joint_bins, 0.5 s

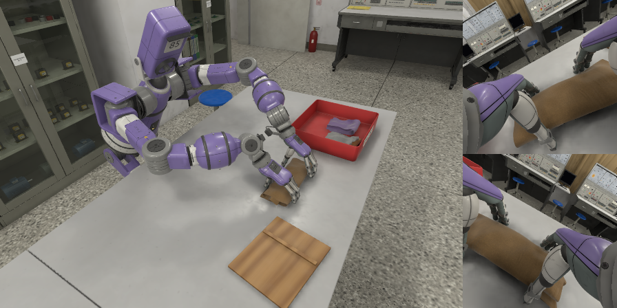R joints 119 25 -83 71 58 -61 54, 717 -69 815, 2 14 -99, 100 0 2, 96, tips 15 -12 123, 21 106 124, 4 106 125, -12 107 121. L joints 139 20 -119 69 80 -42 63, 722 63 815, 2 -14 -99, -100 0 -2, 96, tips 15 12 123, 21 -106 124, 4 -107 125, -13 -107 122. Torso joints 261. Base. Camera 1002 -810 1543, -45 68 -59, 85 53 -4

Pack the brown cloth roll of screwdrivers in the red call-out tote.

128 128 128 128 128 128 128 231 128 135 129 128 120 128 128 124 128 128 124 128 128 128 128 128 128 128 128 247 128 123 129 128 132 129 128 132 128 128 132 128 128 128 128 128
